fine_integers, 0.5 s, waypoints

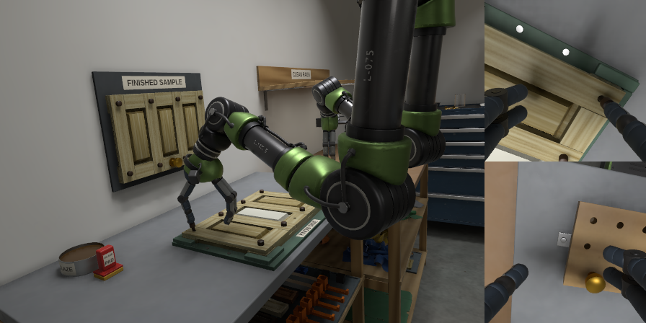R 392 -442 92, 0 1 -100, -26 97 1, 73, tips 0 -46 145, 12 45 147, -12 45 147. L 485 133 56, -2 -1 -100, 94 35 -2, 75, tips 0 48 146, 12 -45 147, -12 -45 146. Base. Camera 3 678 320, 56 -81 -19, -83 -55 -9
39164,-44170,9217,-4090,31104,115,7344,0,-4563,14535,1151,4483,14651,-1152,4498,14667,48513,13261,5591,-17894,-25713,267,7528,0,4756,14572,1152,-4464,14678,-1151,-4500,14637,0,0,0

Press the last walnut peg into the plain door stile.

39150,-44206,9200,-4091,31108,118,7381,0,-4520,14532,1151,4516,14651,-1151,4459,14625,47919,13177,2709,-17864,-25649,295,7302,0,4526,14552,1151,-4501,14678,-1152,-4500,14716,5,11,2
